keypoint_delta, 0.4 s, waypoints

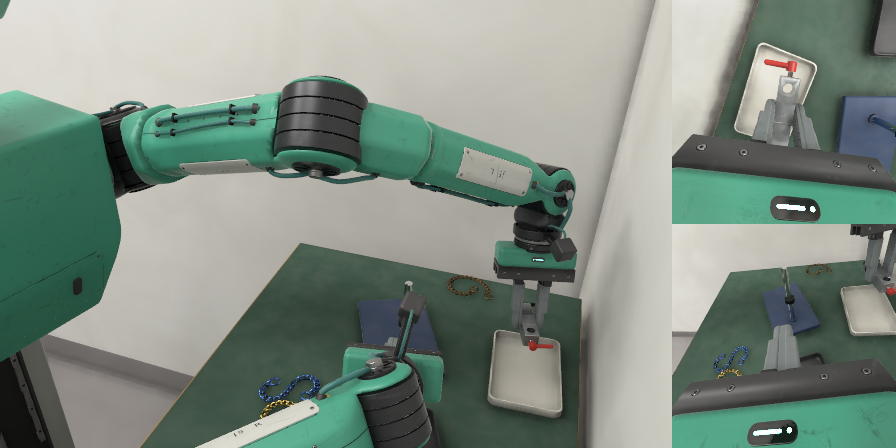R 79 540 598, 13 43 89, 99 0 -15, 0. L 297 601 727, -2 96 -27, -99 1 11, 21. Base. Camera 720, 0 51 86, 100 0 0

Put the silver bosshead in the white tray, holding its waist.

R500500500 L509567497520500498477500501 B500500500
